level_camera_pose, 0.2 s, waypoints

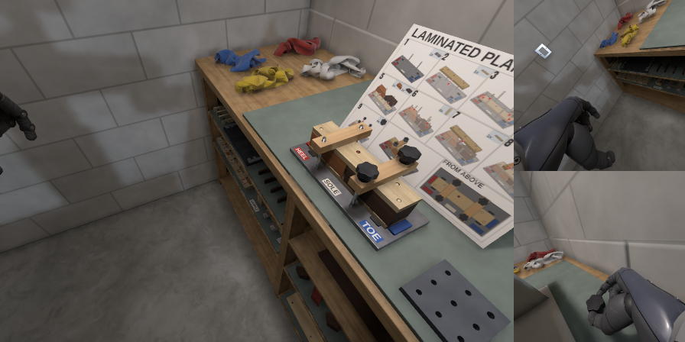R 584 395 474, -58 61 53, 57 -15 81, 17, tips 15 24 124, 15 67 125, 7 45 63, -10 42 57, -22 42 51. L -383 250 288, 0 100 0, 0 0 -100, 44, tips 15 -6 124, 15 -87 125, 6 -44 74, -10 -40 66, -21 -39 59. Base. Head 0 46. Camera 452, 0 72 69, 100 0 0
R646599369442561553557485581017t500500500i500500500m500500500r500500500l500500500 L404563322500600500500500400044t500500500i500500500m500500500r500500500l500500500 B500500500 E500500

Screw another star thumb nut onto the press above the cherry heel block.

R648599357438563546548484586003t502520495i503481494r501499501l501499501 L405562322501600500500500400045 E499501
